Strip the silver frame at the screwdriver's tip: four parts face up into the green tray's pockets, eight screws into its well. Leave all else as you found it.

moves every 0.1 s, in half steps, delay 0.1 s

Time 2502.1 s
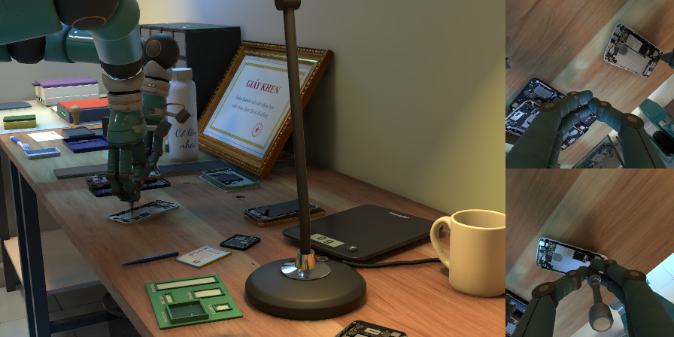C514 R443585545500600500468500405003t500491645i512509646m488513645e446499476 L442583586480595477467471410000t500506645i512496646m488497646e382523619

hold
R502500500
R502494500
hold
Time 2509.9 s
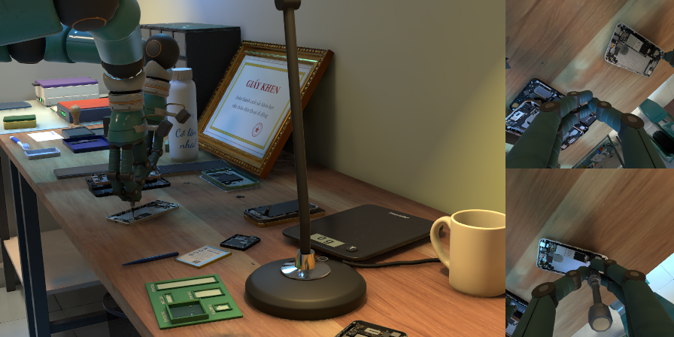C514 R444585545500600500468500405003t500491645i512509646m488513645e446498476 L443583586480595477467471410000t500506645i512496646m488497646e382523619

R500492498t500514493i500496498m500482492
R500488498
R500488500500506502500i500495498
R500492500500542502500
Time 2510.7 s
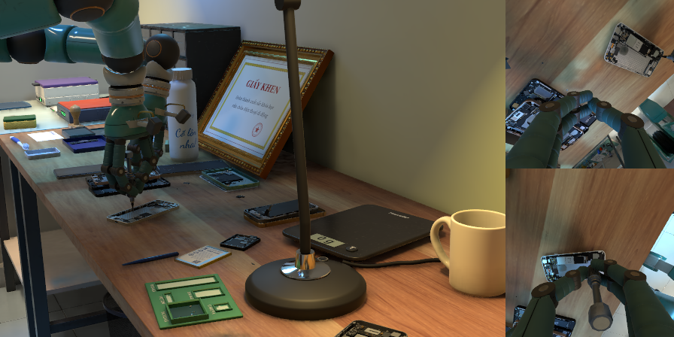C514 R444583545500600500428500431004t500490645i512509646m488513645e445496475 L443583586480595477467471410000t500506645i512496646m488497646e382523619

R499500496500602500500t500521489i500490496m500477489
R498498498500602500500e495486505
R498502498500602500500
R498498500502602500500e496486501
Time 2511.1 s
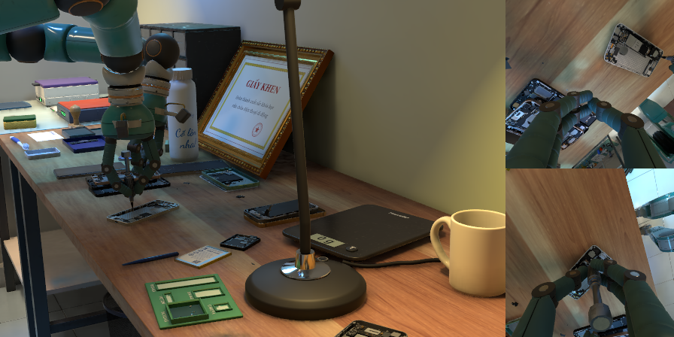C514 R443583544500600500400500499003t500491645i512509646m488513645e445494476 L443583586480595477467471410000t500506645i512496646m488497646e382523619

R498500498502602500500
R496500499500602500500e496488503
R496500501500604502500
R496498503500604500500e495484507
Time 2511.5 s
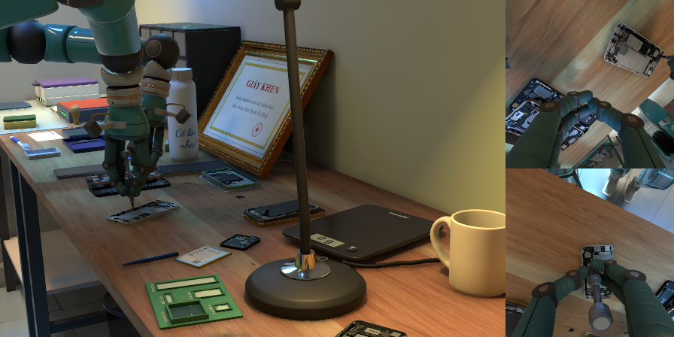C514 R443583544500600500433500574003t500491645i512509646m488513645e444491477 L443583586480595477467471410000t500506645i512496646m488497646e382523619

R498500500500602500500
R498500500502602500500e494484511
R498502500502596500500
R498498502500560500500
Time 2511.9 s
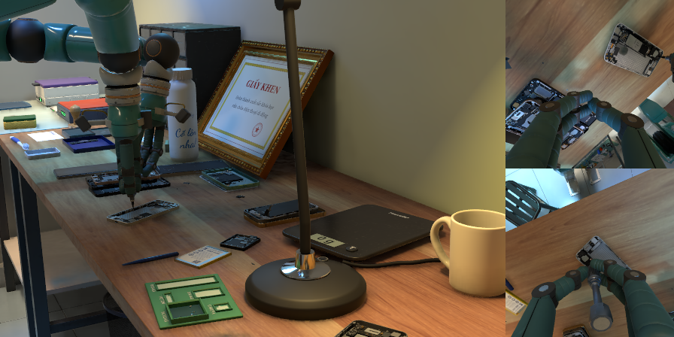C514 R442583544500600500493500600003t500491645i512509646m488513645e443489478 L443583586480595477467471410000t500506645i512496646m488497646e382523619

R498500500500522502500
R500500500t500518491i500492497m500479490
R500498500500500500500t500514493i500495498m500482492
hold
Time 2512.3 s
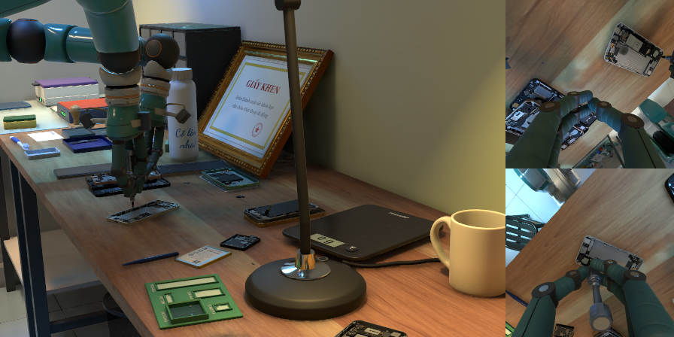C514 R442583544499600500520500598003t500491645i512509646m488513645e443488479 L443583586480595477467471410000t500506645i512496646m488497646e382523619

hold
hold
hold
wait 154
R500500502500544500500
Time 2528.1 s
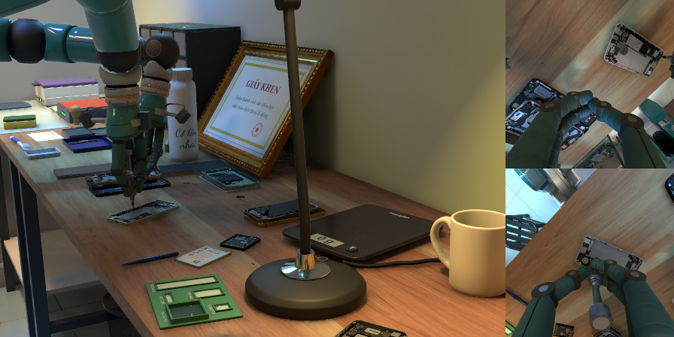C514 R442583544500600500520500598004t500490645i512509646m488513645e443488479 L443583586480595477467471410000t500506645i512496646m488497646e382523619

R500500502502588500500e492482511
R499500504502606500500t500515493i500493497
R499500504500608500500t500517491i500491496m500480491
R501498504500608500500t500519490i500490495m500479490e492484513
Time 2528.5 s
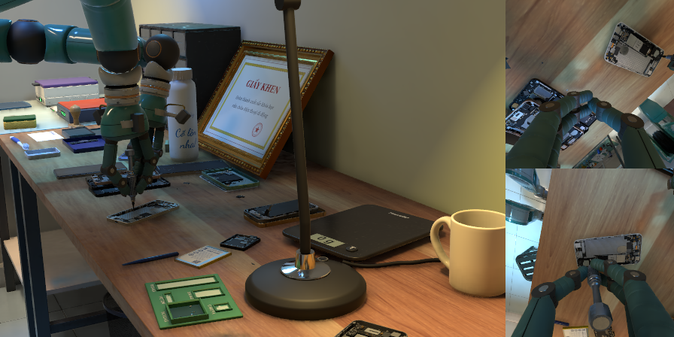C514 R442583545500600500579500561003t500490645i512509646m488513645e441485481 L442583586480595477467471410000t500506645i512496646m488497646e382523619

R502500502500608500500t500520489i500489495m500478489
R503498504502608500500e490480512
R502500502502608500500
R503498504502606500500e486478516
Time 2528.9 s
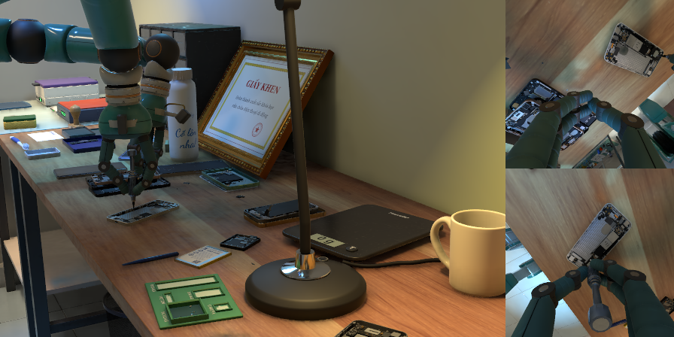C514 R442583545500600500599500486003t500491645i512509646m488513645e439481484 L443583586480595477467471410000t500506645i512496646m488497646e382523619

R502500502500606500500
R504500501502608500500
R502500500502602500500e486480516
R500506498500564500500
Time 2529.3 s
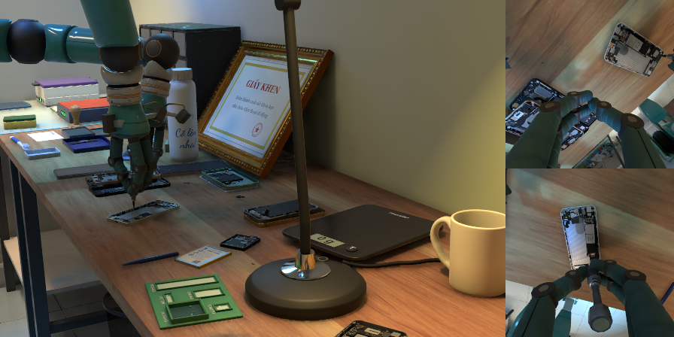C514 R443583545500600500561500421003t500491645i512509646m488513645e437477488 L443583586480595477467471410000t500506645i512496646m488497646e382523619

R500510498500524500500
R500514498t500518491i500492497m500480491
R500510500t500514493i500495498m500483492
R500506500
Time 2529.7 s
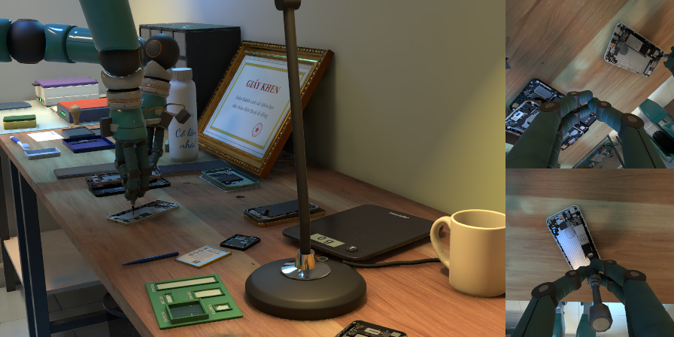C514 R443585545500600500553500415003t500491645i512509646m488513645e436478489 L443583586480595477467471410000t500506645i512496646m488497646e382523619

R500504500
R500504500m500483493
R500504500
Rt500516492i500493497m500481492
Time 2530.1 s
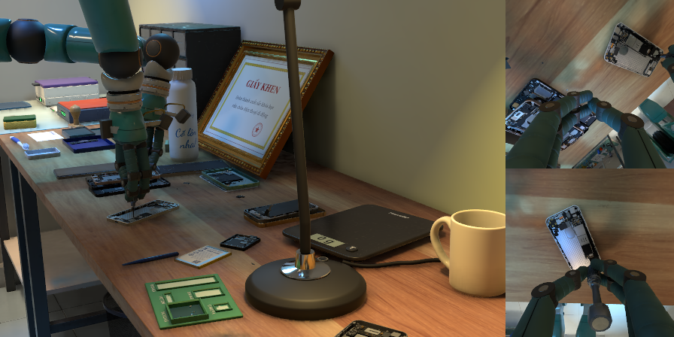C514 R443586545500600500553500415004t500490645i512509646m488513645e437478489 L442583586480595477467471410000t500506645i512496646m488497646e382523619

Rt500518491i500491496m500479491
Rt500521489i500489495m500478489
hold
hold
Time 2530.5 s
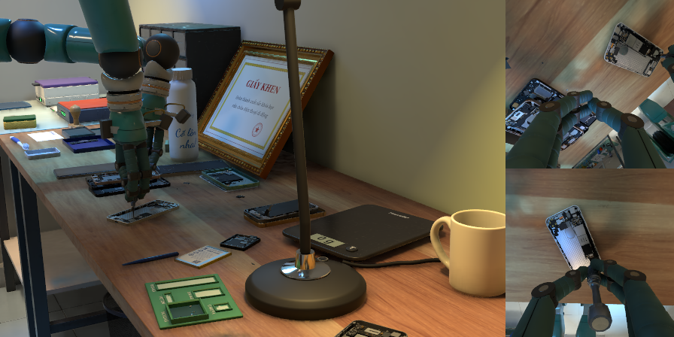C514 R443586545500600500553500415003t500491645i512509646m488513645e436478489 L442583586480595477467471410000t500506645i512496646m488497646e382523619

Rt500520489
R500504498
hold
hold
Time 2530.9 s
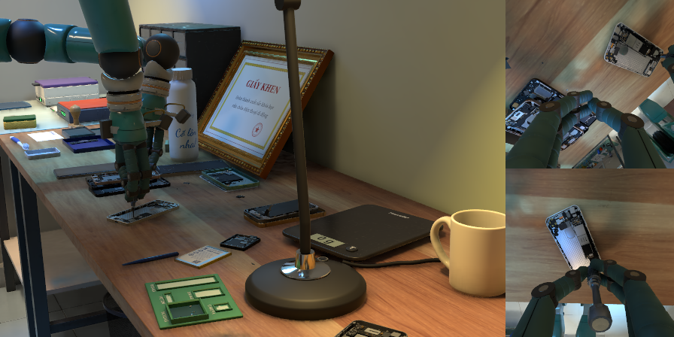C514 R443586545500600500553500415003t500491645i512509646m488513645e437478489 L442583586480595477467471410000t500506645i512496646m488497646e382523619

hold
hold
hold
hold
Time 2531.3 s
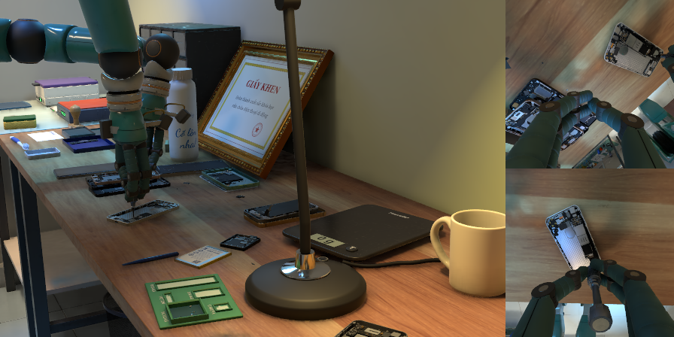C514 R443586545500600500553500415003t500491645i512509646m488513645e437478489 L442583586480595477467471410000t500506645i512496646m488497646e382523619

hold
R498504500500470500500
R498504500498440500500e507512495
R498504500498418500500
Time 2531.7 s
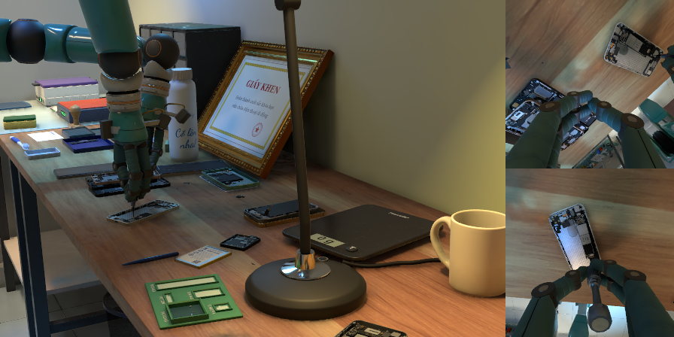C514 R442586545500600500569500428003t500491645i512509645m488513645e437479488 L442583586480595477467471410000t500506645i512496646m488497646e382523619

R498506498498404500500
R496506499500398500500e514522484
R495506497500396500500
R497506496498396500500e510518486
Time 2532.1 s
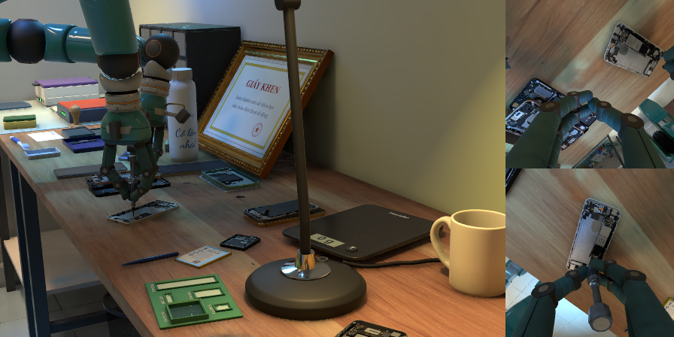C514 R442586545500600500600500491003t500491645i512509645m488513645e440483485 L442583586480595477467471410000t500506645i512496646m488497646e382523619

R499506494498398500500
R499506494498398500500e508516489
R499506494498404500500
R499506496498438500500
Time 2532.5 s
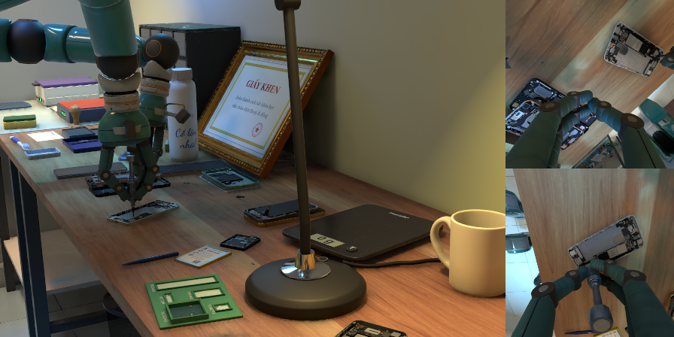C514 R442586545500600500580500560003t500491645i512509645m488513645e441486482 L442583586480595477467471410000t500506645i512496646m488497646e382523619

hold
hold
R500506498500498500500
hold
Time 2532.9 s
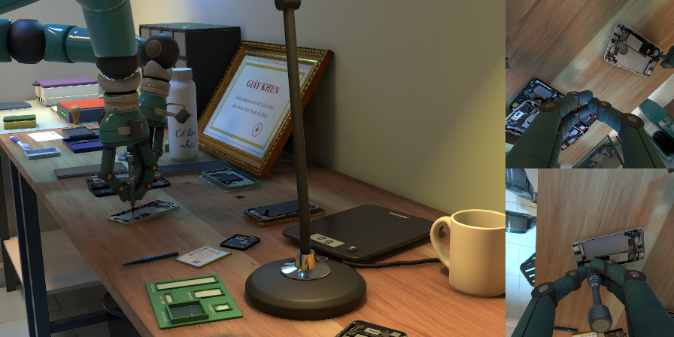C514 R442586545500600500574500568003t500491645i512509645m488513645e442487482 L442583586480595477467471410000t500506645i512496646m488497646e382523619

hold
hold
hold
hold
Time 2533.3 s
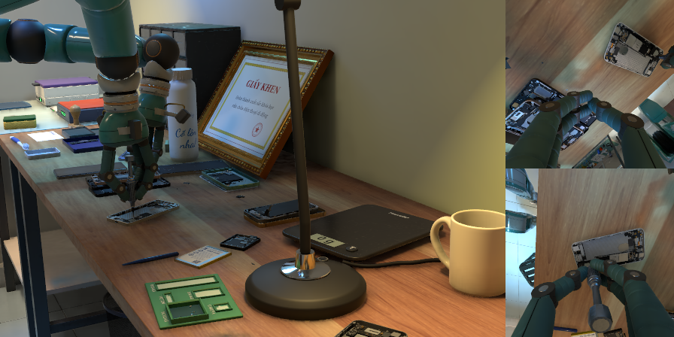C514 R442586545500600500573500568003t500491645i512509645m488513645e442486482 L442583586480595477467471410000t500506645i512496646m488497646e382523619

hold
hold
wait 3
R500500498
R500496498
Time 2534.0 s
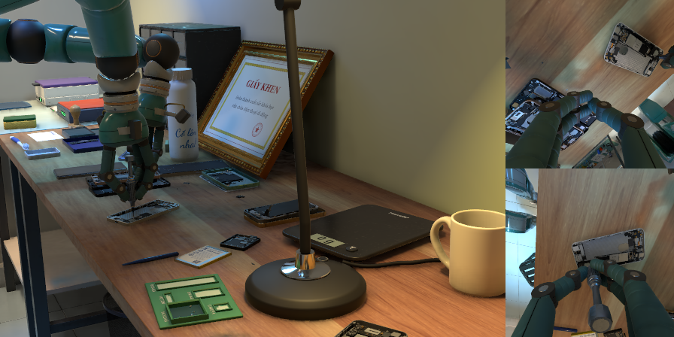C514 R441586544500600500574500568003t500491645i512509645m488513645e442486481 L442583586480595477467471410000t500506645i512496646m488497646e382523619

R500496500
R500496500t500515493i500495498m500482492
R500500500t500514494m500483493
hold
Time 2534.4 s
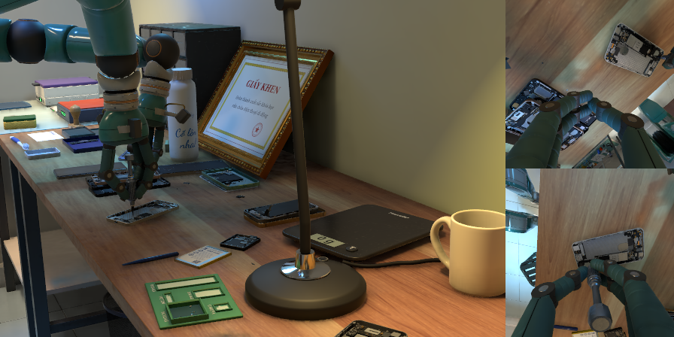C514 R441585544500600500573500568004t500490645i512509646m488513645e442486481 L443583586480595477467471410000t500506645i512496646m488497646e382523619

R502504500i500495498
R502504500
R500504500
R500506500
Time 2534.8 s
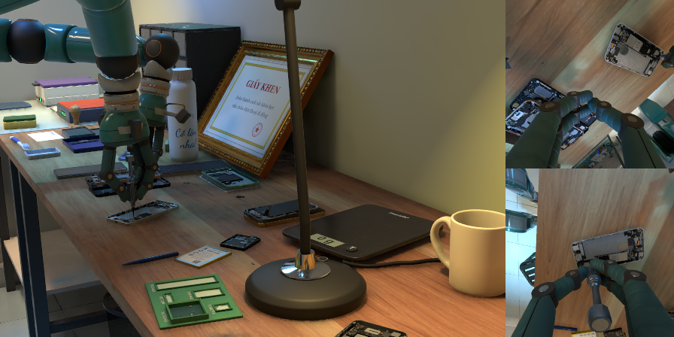C514 R442585544500600500573500568004t500490645i512509646m488513645e442487481 L442583586480595477467471410000t500506645i512496646m488497646e382523619

Rt500517491i500493497m500481491
Rt500519490i500492497m500479491
Rt500521489i500490496m500478490
Rm500478489
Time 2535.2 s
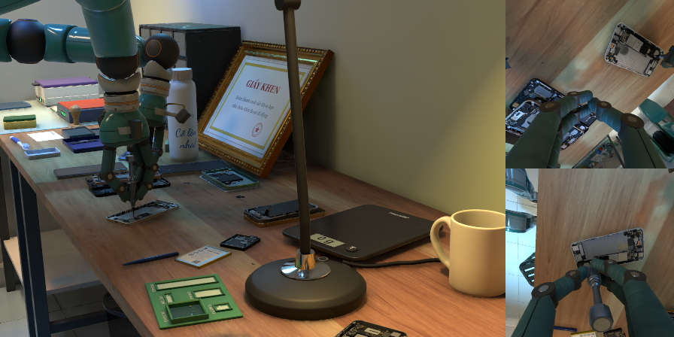C514 R442586544500600500573500568003t500491645i512509646m488513645e442487481 L442583586480595477467471410000t500506645i512496646m488497646e382523619

hold
hold
hold
hold
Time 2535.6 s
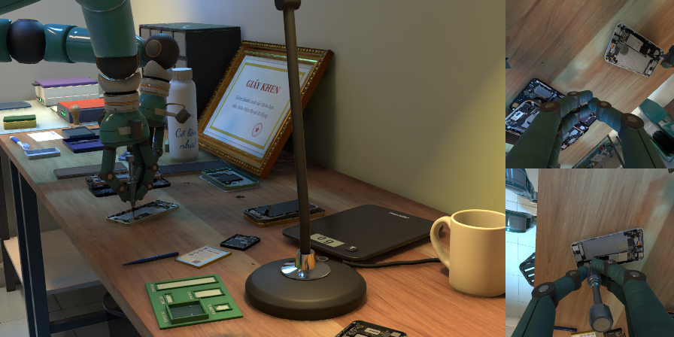C514 R442586544500600500573500568003t500491645i512509646m488513645e442487481 L442583586480595477467471410000t500506645i512496646m488497646e382523619

hold
hold
hold
hold
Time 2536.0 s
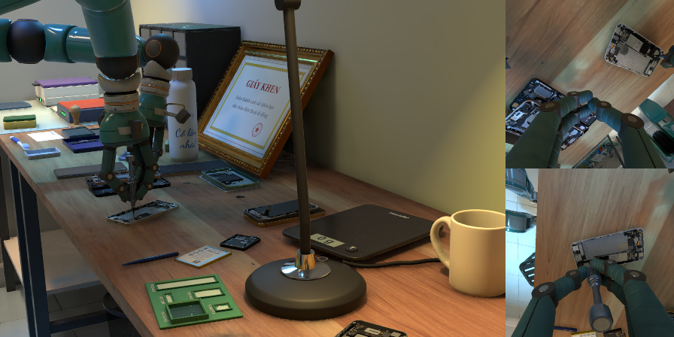C514 R442586544500600500573500568003t500491645i512509646m488513645e442487481 L442583586480595477467471410000t500506645i512496646m488497646e382523619

hold
R498496498t500517491i500493497m500480491
R498492498t500519490i500491496m500479490
Rt500518491i500492497
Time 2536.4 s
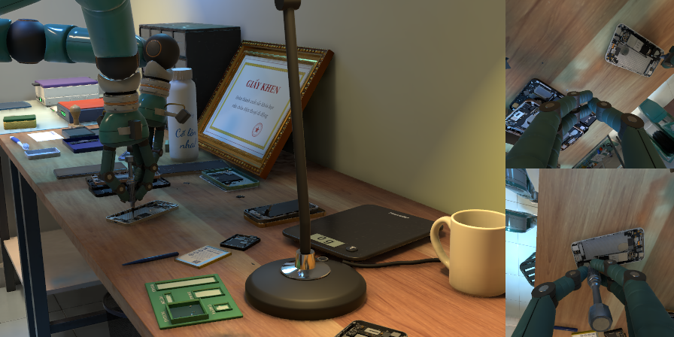C514 R441585544500600500573500568003t500491645i512509646m488513645e442486481 L443583586480595477467471410000t500506645i512496646m488497646e382523619

Rt500514493i500495498m500483492
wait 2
R500502500
hold
R500504500
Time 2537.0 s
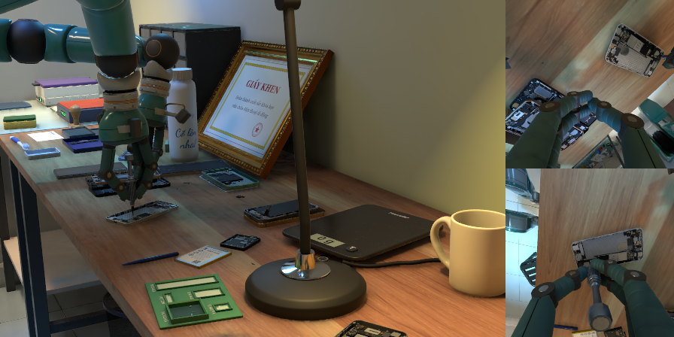C514 R441585544500600500573500568004t500490645i512509646m488513645e442486481 L443583586480595477467471410000t500506645i512496646m488497646e382523619

R500504500
R500504500
R500504500
hold
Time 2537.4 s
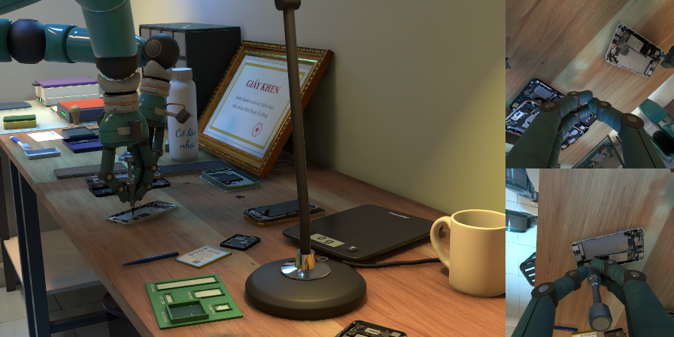C514 R442586544500600500573500568004t500490645i512509646m488513645e442487481 L443583586480595477467471410000t500506645i512496646m488497646e382523619

hold
hold
Rt500516492i500494498m500481492
Rt500518491i500492497m500480491
Rt500521489i500490496m500478490
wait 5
R500496500
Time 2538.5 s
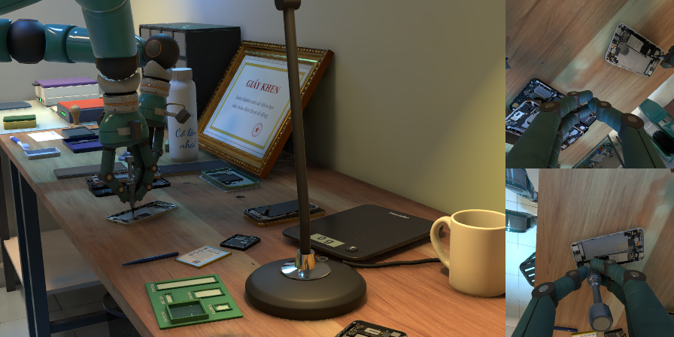C514 R441586544500600500573500568003t500491645i512509646m488513645e442487481 L442583586480595477467471410000t500506645i512496646m488497646e382523619

R500492500
Rt500518491i500492497m500479491
Rt500514493i500495498m500482492
R498500498
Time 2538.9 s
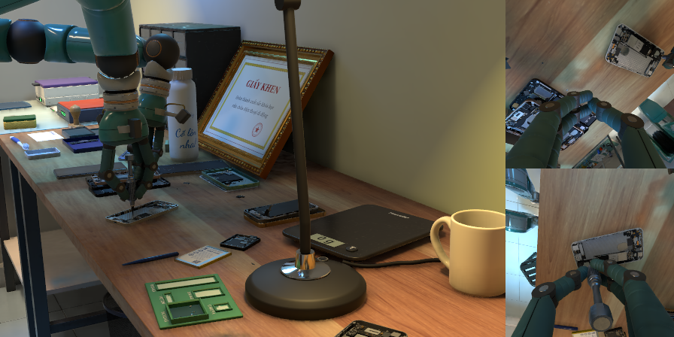C514 R441585544500600500573500568003t500491645i512509646m488513646e442486481 L443583586480595477467471410000t500506645i512496646m488497646e382523619

hold
R498500498
R500502498
R500504500
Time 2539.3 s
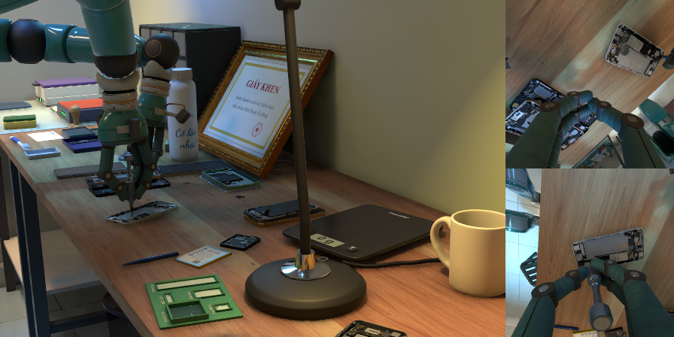C514 R441585544500600500573500568004t500490645i512509646m488513646e442486481 L443583586480595477467471410000t500506645i512496646m488497646e382523619

R500504500
R500504500
hold
R500504500t500515493i500494498
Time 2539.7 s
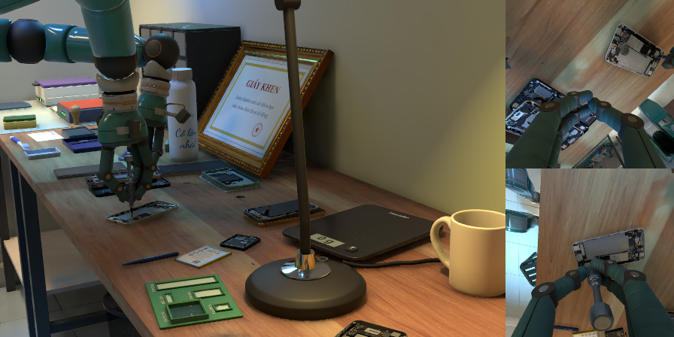C514 R441586544500600500573500568004t500490645i512509646m488513646e442487481 L442583586480595477467471410000t500506645i512496646m488497646e382523619

Rt500518491i500492497m500480491
Rt500520490i500490496m500478490
Rt500521489m500478489
hold
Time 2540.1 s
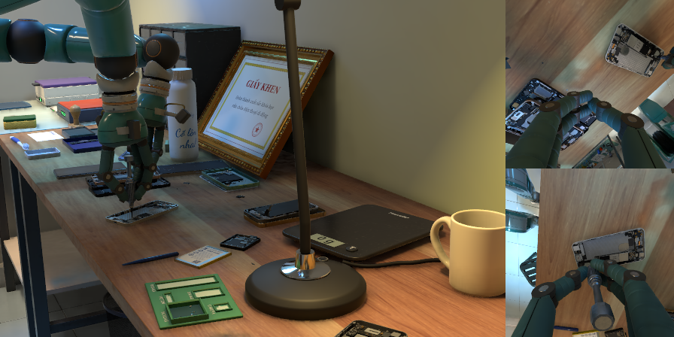C514 R441586544500600500573500568003t500491645i512509646m488513645e442487481 L442583586480595477467471410000t500506645i512496646m488497646e382523619

hold
hold
hold
hold
hold
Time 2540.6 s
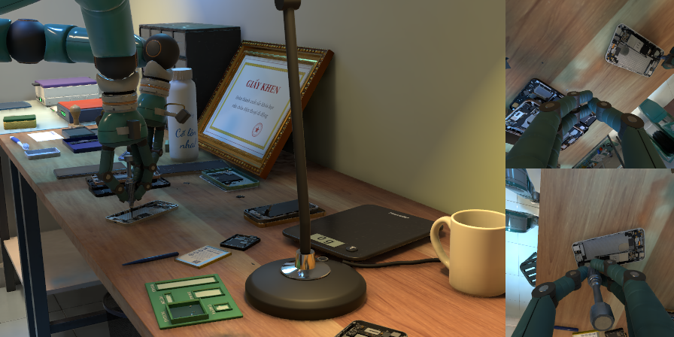C514 R441586544500600500573500568003t500491645i512509646m488513645e442487481 L442583586480595477467471410000t500506645i512496646m488497646e382523619

hold
hold
hold
R500500500
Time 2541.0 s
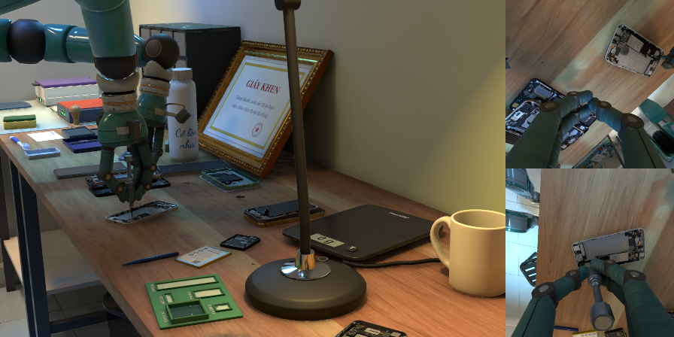C514 R441586544500600500573500568003t500491645i512509646m488513645e442487481 L442583586480595477467471410000t500506645i512496646m488497646e382523619

R500496500e496490503
R500496500e496490503
Rt500515493i500494498m500482492e500498498
Rt500514493i500495498
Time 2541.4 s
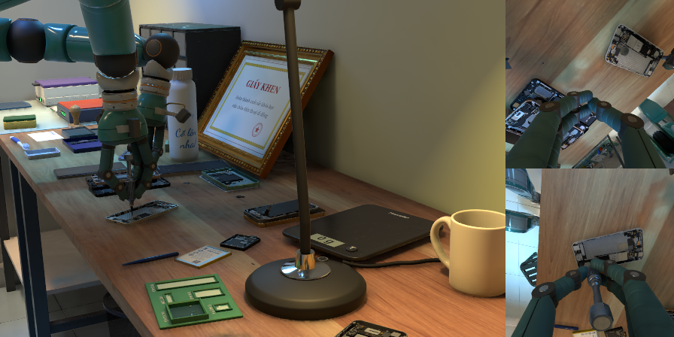C514 R441585544500600500573500568003t500491645i512509646m488513645e442486481 L443583586480595477467471410000t500506645i512496646m488497646e382523619

R500502500
R500502500m500483493
R500504500
R500504500
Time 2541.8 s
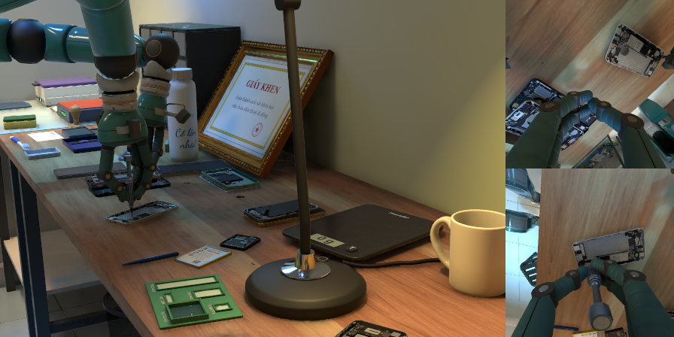C514 R441585544500600500573500568004t500490645i512509646m488513646e442486481 L443583586480595477467471410000t500506645i512496646m488497646e382523619

R500504500
Rt500515493i500494498m500482492
Rt500518491i500492497m500480491
Rt500520490i500490496m500478490
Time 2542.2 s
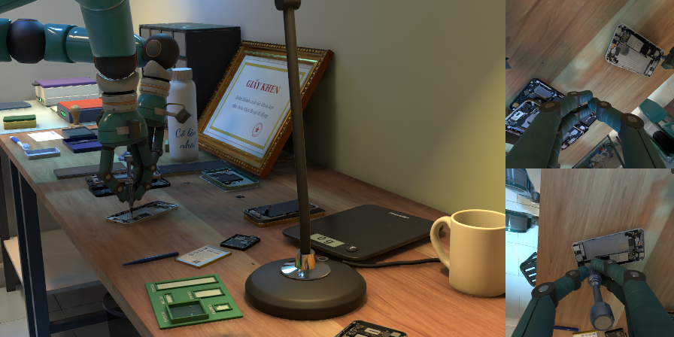C514 R441586544500600500573500568003t500491645i512509646m488513646e442486481 L442583586480595477467471410000t500506645i512496646m488497646e382523619

Rt500521489i500489495m500478489
hold
R500504500
hold
hold
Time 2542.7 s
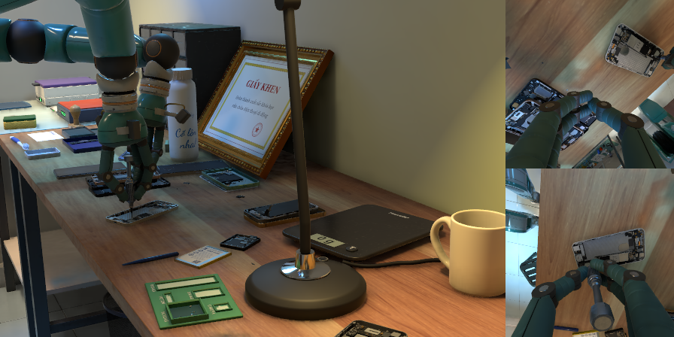C514 R441586544500600500573500568003t500491645i512509646m488513645e442486481 L442583586480595477467471410000t500506645i512496646m488497646e382523619

hold
hold
hold
hold
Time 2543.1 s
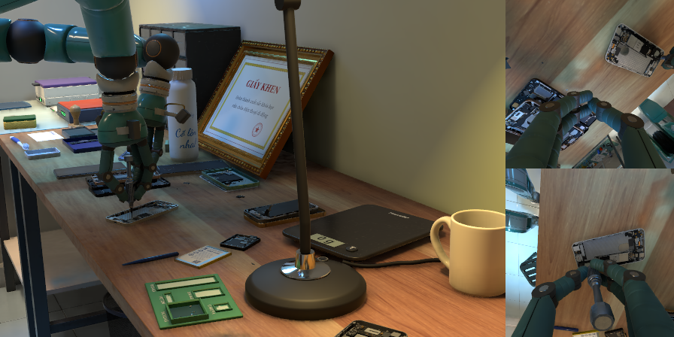C514 R441586544500600500573500568003t500491645i512509646m488513645e442486481 L442583586480595477467471410000t500506645i512496646m488497646e382523619

hold
R500504498500470500500
R502504498498438500500e504510497
R501504496498416500500
